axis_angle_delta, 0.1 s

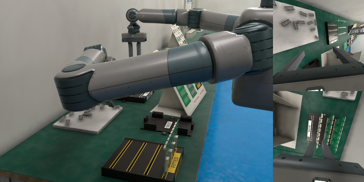R 727 -397 183, -6 -1 -100, 99 16 -6, 30. L 619 -7 146, 11 -70 -71, 11 -70 71, 128. Base. Camera 5 987 516, 44 -85 -30, -89 -46 1

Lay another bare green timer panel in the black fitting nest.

right position: 0.1 0.0 -0.1; rotation: 0.06 0.89 -0.46 0.1
left position: 0.1 0.0 -0.1; rotation: 0.07 0.85 0.52 0.1
base: -0.1 0.0 0.0
